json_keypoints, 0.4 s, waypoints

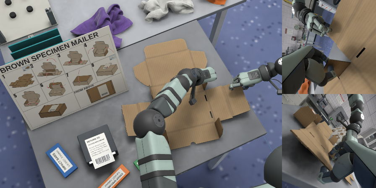R 520 -216 43, 5 41 -91, 8 91 41, 22, tips 13 15 91, 14 64 91, 6 36 63, -8 34 55. L 589 -111 56, 31 -7 -95, -2 100 -8, 0, tips 14 -32 90, 16 -43 92, 5 -37 53, -8 -35 48. Base. Camera 78 274 1287, 39 -9 -92, -27 -96 -2
{"right": {"points": [514.6, -265.2, 152.0, 518.4, -235.7, 33.8, 521.7, -197.1, 51.2], "thumb": [13.2, 15.0, 90.9], "index": [13.8, 63.9, 91.0], "middle": [5.5, 36.2, 62.5], "ring": [-8.2, 34.0, 55.0]}, "left": {"points": [551.7, -102.3, 169.4, 588.3, -100.9, 54.7, 588.8, -120.8, 56.3], "thumb": [13.8, -32.2, 90.2], "index": [16.0, -43.5, 91.7], "middle": [5.4, -37.4, 53.0], "ring": [-8.4, -34.7, 47.6]}, "base": [0.0, 0.0, 0.000]}

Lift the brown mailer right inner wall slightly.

{"right": {"points": [502.4, -253.5, 185.2, 519.6, -216.4, 70.4, 520.3, -178.8, 90.6], "thumb": [13.2, 14.4, 90.2], "index": [13.8, 64.0, 91.0], "middle": [5.5, 36.2, 62.6], "ring": [-8.2, 34.0, 54.4]}, "left": {"points": [551.5, -81.9, 149.9, 589.0, -95.8, 36.3, 588.7, -115.4, 40.3], "thumb": [17.5, -50.0, 77.8], "index": [20.2, -26.5, 77.5], "middle": [5.4, -37.7, 52.6], "ring": [-8.4, -35.9, 46.3]}}
